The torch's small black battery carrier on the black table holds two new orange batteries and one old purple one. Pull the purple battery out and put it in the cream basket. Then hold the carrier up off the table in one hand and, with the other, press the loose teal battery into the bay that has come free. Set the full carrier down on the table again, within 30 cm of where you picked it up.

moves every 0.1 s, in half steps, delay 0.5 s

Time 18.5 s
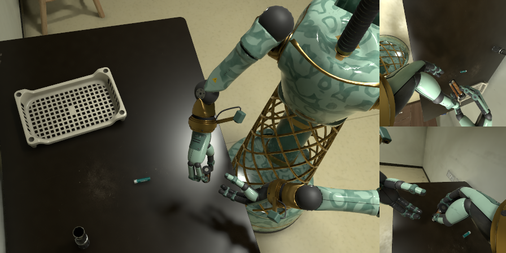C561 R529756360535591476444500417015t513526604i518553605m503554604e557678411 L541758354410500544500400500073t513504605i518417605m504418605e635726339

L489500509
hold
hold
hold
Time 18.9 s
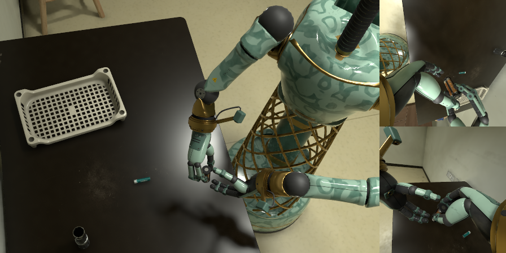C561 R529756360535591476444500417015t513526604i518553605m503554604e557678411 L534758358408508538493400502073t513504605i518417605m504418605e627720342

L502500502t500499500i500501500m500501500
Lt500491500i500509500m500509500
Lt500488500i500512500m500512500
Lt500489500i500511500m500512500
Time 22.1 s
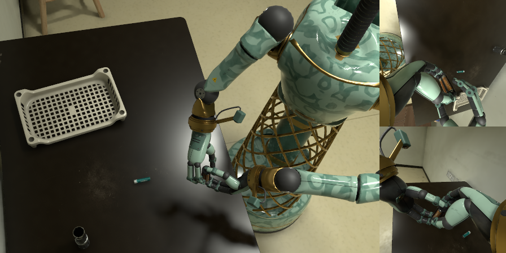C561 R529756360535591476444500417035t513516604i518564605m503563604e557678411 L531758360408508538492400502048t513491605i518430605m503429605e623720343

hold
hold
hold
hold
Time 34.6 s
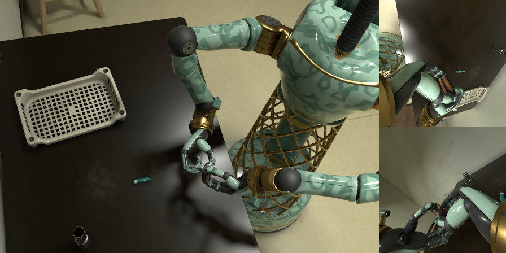C561 R528756361546495411411506454002t515530590i516551591m505538553e512712424 L531758360408508538492400502048t513491605i518430605m504430605e623720343

hold
hold
hold
hold
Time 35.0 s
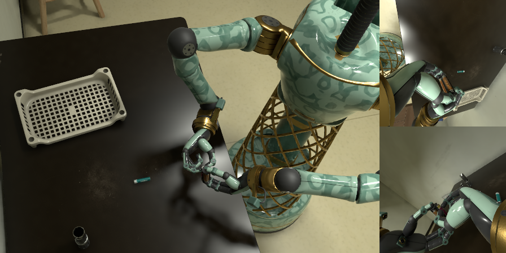C561 R528757361540496408409506460002t515530590i516551591m505538553e512713424 L531758360408508538492400502048t513491605i518430605m504430605e623720343

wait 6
Rt501506498
Rt500503499i500496498
Rt500501500i500499500
R502498500498490500500t500499500i500501500
R500498500496468501500
R498498500496450501500
R498500500496446501500t500499500
R498502500498450502500
R498500498498450502500
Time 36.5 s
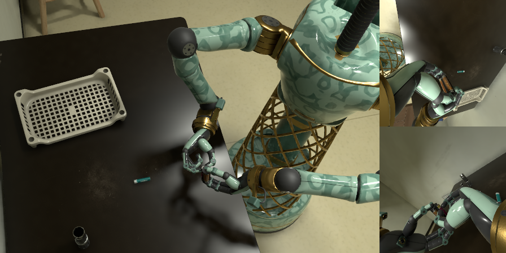C561 R528757361541495409409506459002t515530590i515551592m505538553e512713424 L531758360408508538492400502048t513491605i518430605m504430605e623720343

R500500496498454502500
R502500496498460502500t500499500m500499504
R504498499498470500500m500500505
R504498499498484500500t500499500m500500505
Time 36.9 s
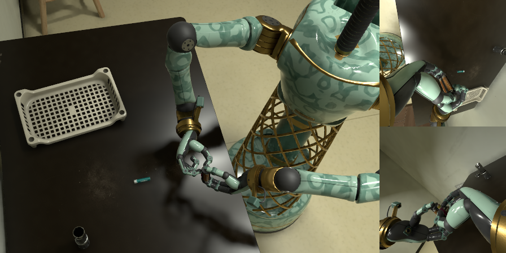C561 R528756362570493429429503429003t515529590i516552591m505538553e512711426 L530758360408508538492400502048t513491605i518430605m504430605e623720343

R504498500500494500500t500499500m500500505
Ri499500500m500499504
hold
hold
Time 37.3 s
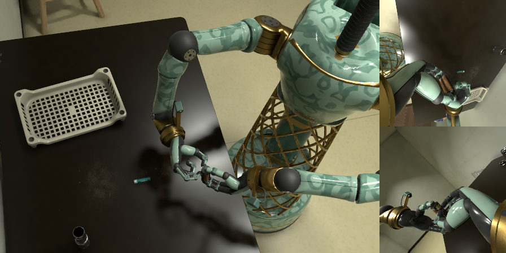C561 R528757362590493456456502410004t515528590i516552591m505537555e513713422 L530758360408508538492400502048t513491605i518430605m504430605e623720343

Rt500504501i500496501m500500502
hold
Rt500504500i501495500
Rt500501500i500501500
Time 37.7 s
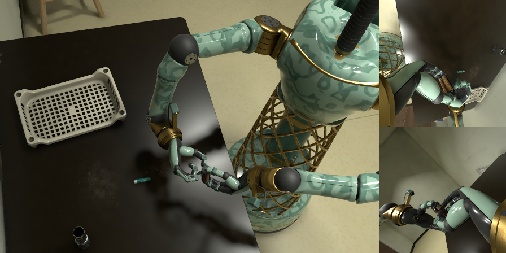C561 R529756362592493461461502408004t515527590i515552591m505536561e514714420 L531758360408508538492400502048t513491605i518430605m504430605e623720343

Rt500501498i501497498
Rt500503497i501495497m500500498
Rt500505497i501492496m500500497
Rt501506497
Rm500500497
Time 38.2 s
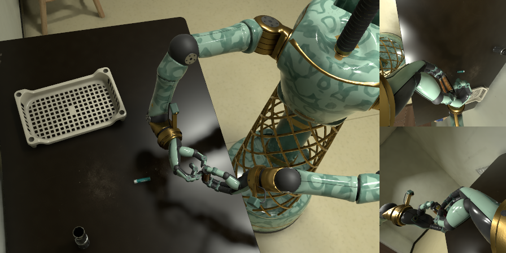C561 R528757362592493460460502408000t515530591i515549592m505536562e514714420 L531758360408508538492400502048t512491604i518430605m504429605e623720343

hold
Rm500500497
hold
R502500502
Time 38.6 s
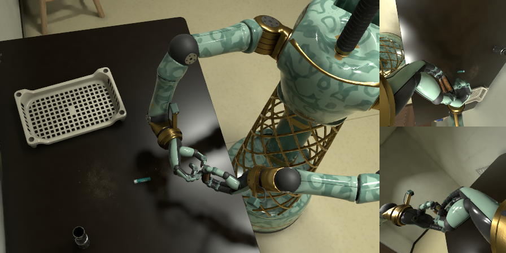C561 R528757362592493460460502408000t515530590i515549591m505536561e514714420 L531758360408508538492400502049t512491604i518430605m504429605e623720343

R500500502m500500497 Lm499513497
R498500502
R498500504
R498500504
R498498504m500501499
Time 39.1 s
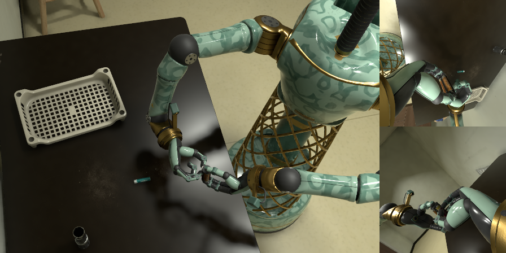C561 R528756362592493460460502408000t515530590i515549592m505536557e514714420 L531758360408508538492400502049t512491604i518430605m504429605e623720343

R495500505
R493500505
R491500507
R487500508
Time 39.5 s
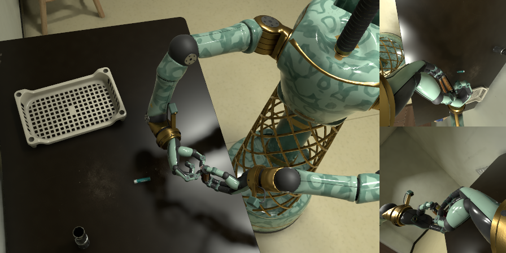C561 R528757362592493461461502408000t515530590i515548592m505536554e513715420 L530758360408508538492400502048t512491604i517430605m503430605e623720343

R487500506
hold
hold
hold
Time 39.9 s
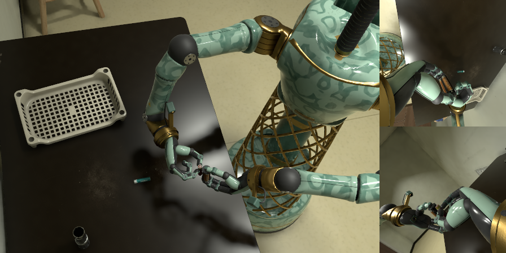C561 R526757362592493461461502408000t515530590i515548592m505537553e513715421 L530758360408508538492400502048t513491604i517430605m503430605e623720343

R482500512500500502500
R459500523501502504500t500505497i501494497
R439498537512506516500t500505498
R429494550523510527500t500504498i501495498
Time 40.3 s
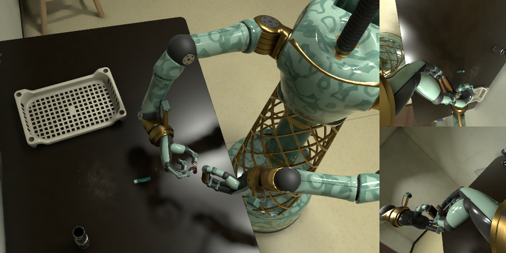C561 R523757364592493461461502408000t515530590i515548592m505537553e513716421 L530758360408508538492400502048t513491604i517430605m503430605e623720343

R424488559530514536500
R424486561533516540500i501496498
R426486561535516541500
R426488561537516543500
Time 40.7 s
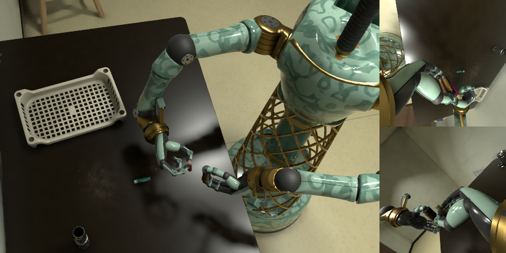C561 R519757366592494460460502408001t515530590i515548592m505537553e512717423 L531758360408508538492400502048t513491604i517430605m503430605e623720343

R424490559537516543500
R424494559535516543500e509478507
R424500559533516540500
R424506559534516538500
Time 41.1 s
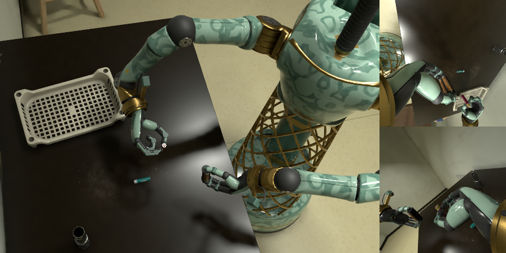C561 R501757378585525453450510414001t515529590i515548592m505537553e512707430 L530758360408508538492400502048t513491604i517430605m503430605e623720343

R425512555534514538500
R425516553532514538500
R425518553532514538500
R425518555532514538500
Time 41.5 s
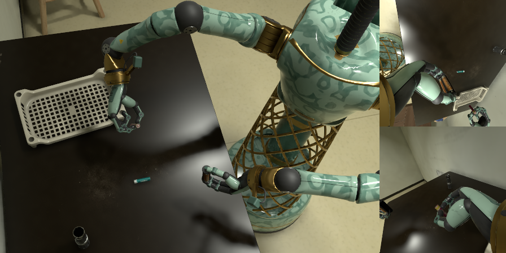C561 R484756391566561456436515424001t515530590i516548592m505537553e515699432 L530758360408508538492400502048t513491604i517430605m503430605e623720343

R425520555532514538500
R427522553530514536500
R433534550528514534500
R442550543524512531500
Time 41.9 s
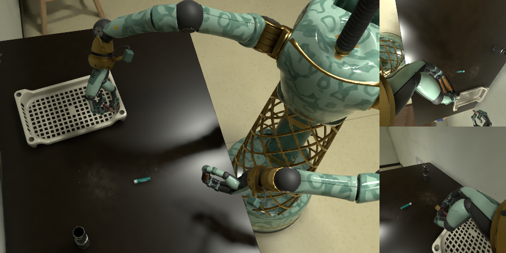C561 R466759404541585468425513436001t515530590i516548592m505537553e515700432 L530758360408508538492400502048t513491604i517430605m503430605e623720343

R465568526516508520500
R486576512507504509500
R500566504
R506550503
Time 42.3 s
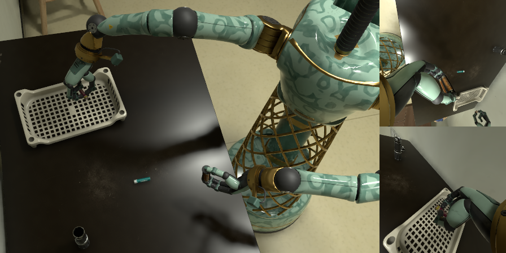C561 R448764416515598487416506446001t515530590i516548592m505537553e512706432 L530758360408508538492400502048t513491604i517430605m503430605e624720343

R508540503500500502500
R508536501
R508534501
R508528501
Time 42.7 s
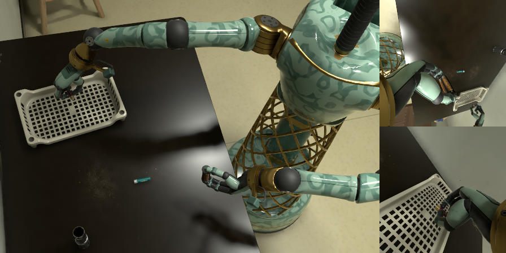C561 R439776423501600499413500451001t515530590i516548592m505537553e509717432 L530758360408508538492400502048t513491604i517430605m503430605e624720343

R508516501
R508504501
hold
hold
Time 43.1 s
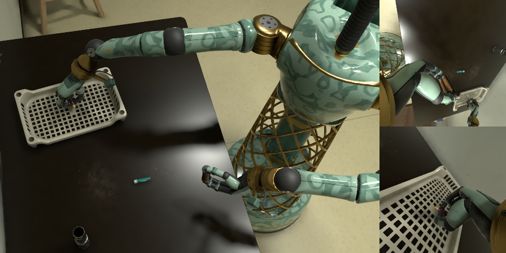C561 R438788423500600499413500451001t515530590i516548592m505537553e508725433 L530758360408508538492400502048t513491604i517430605m503430605e624720343

hold
Rt500503499i500497499
Rt500501500i500499500
Rt500499500i500501500
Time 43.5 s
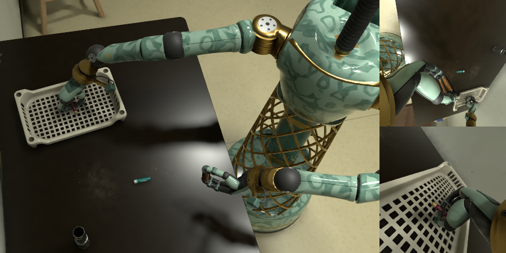C561 R438793423500600499413500451001t515529590i516548592m505537553e508729434 L530758360408508538492400502048t513491604i517430605m503430605e624720343

Rt500498500i500502500 Lt501468493i500522496m501512498
Rt500496500i500504500
Rt500495500i500505500
Rt500495500i499506500m500499504
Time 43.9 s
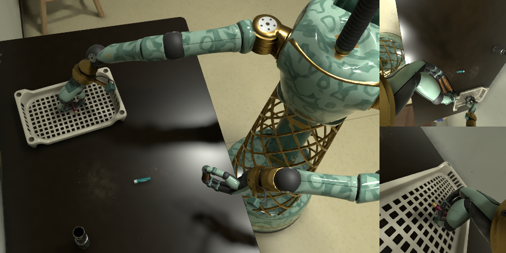C561 R438793423500600499413500451001t515529590i515548592m505537553e508729435 L530758360408508538492400502048t513491604i517430605m503430605e624720343

Rm500500505
Rm500500505
Rm500500505
R508494501m500500504 L504498500498500502500t504468492i500521496
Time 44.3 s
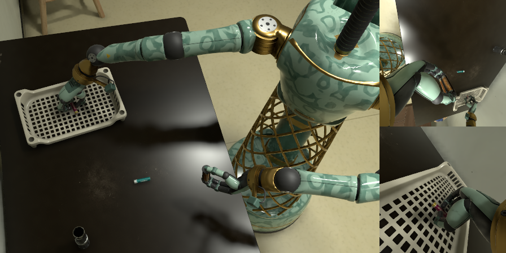C561 R438793423500600499413500451005t515527590i515551592m505537553e508729435 L530758360408508538492400502049t511491605i518430605m503430605e624720343

R508476501m500500503 L504498500487500508500
R508458501e499464496 L504498502474502515500
R510456501 L504496502471502519500t504466492i499522496m500513498
R510464503 L503496504474502517500
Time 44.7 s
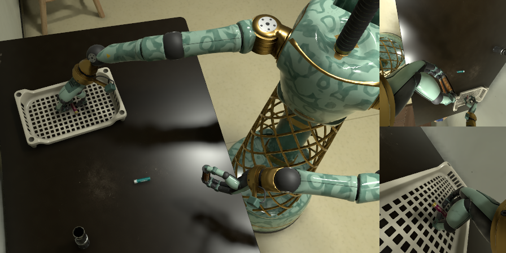C561 R438793423500600499413500451011t515523590i515556592m505537558e508729434 L530758360408508538492400502049t511491605i518430605m504430605e624720343

R508468501502500500500 L505498505474504515500
R508468501 L505500507474504515500
R513460496500496500500 L505500509470506518500t504467492i499521496
R520450486500490500500 L505498505456506527500
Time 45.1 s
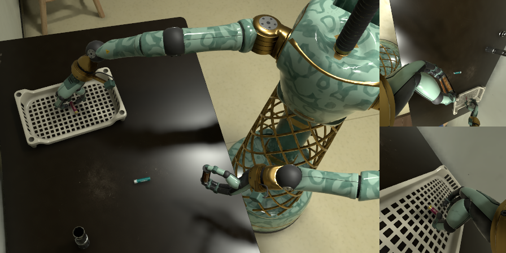C561 R438787423500600499413499451011t515523590i514556592m505537562e508724434 L530758359408505538500401515049t512491605i519430605m504430605e624718343

R531446474502482500500 L504494502445504536500
R548456458502470500500 L504492502441502539500t503468492i499520496m500512497
R559470443500458500500 L503492504439502539500
R565480433500452500500 L501494506437500537500t503468493
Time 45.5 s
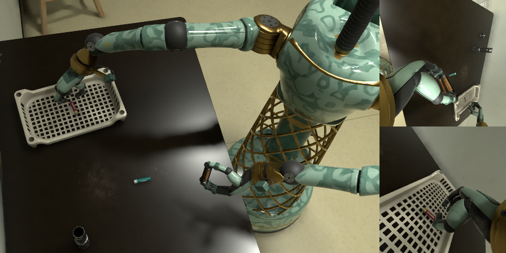C561 R438781423500600500413500451011t515523590i514556592m505537562e509718433 L530757360408502539511406531049t512491605i519431605m504430606e624714343

R567486432500452500500e516474486 L501494504437498537500
R569490430498452498500 L503494504437496537500
R569496430498450498500 L503494506437496537500
R567508432500450498500 L503492506437494537500
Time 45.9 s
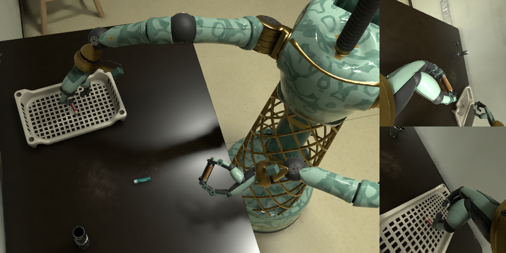C561 R444771417500600501420500440011t515523590i514556592m505537562e512707429 L531756361410495543533428562049t513491605i518431605m504430606e629733341

R565522431500452498500 L503494506437494537500
R563534433500454500500 L503496506437492537500
R560540437498456500500 L501496508437492535500
R560542439498456498500 L503494510437492537500
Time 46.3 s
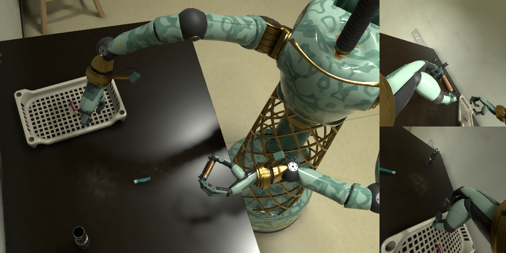C561 R459767400499600500450500413011t515523590i514556592m505537562e517699426 L531755362411490545546482587049t513492605i518431605m504430605e631749346

R560540441500458498500 L503492510439494537500
R555536446500462500500 L503492510443494533500
R546530453498466500500 L503494508450494530500
R536522466498474500500 L505496507461496523500
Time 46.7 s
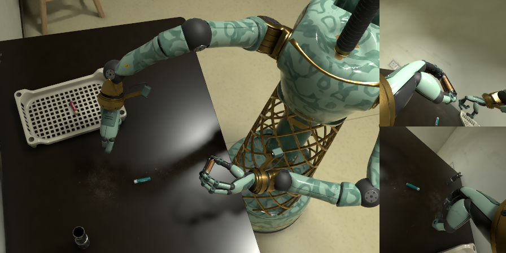C561 R472773385499600501484501401011t515523590i514556592m505537562e519700420 L531754362412487545539535585049t513492605i518431605m504430605e631761353

R525514481498484500500 L503496504476498513500
R513506494 L504496502489498507500
hold
R506498503
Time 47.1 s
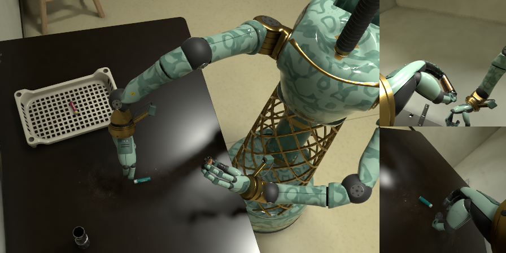C561 R483782372499600501515501401011t515523590i514556592m505537562e520708413 L531753364413484547520576562049t513492605i518431605m504430605e623759355

hold
hold
hold
hold
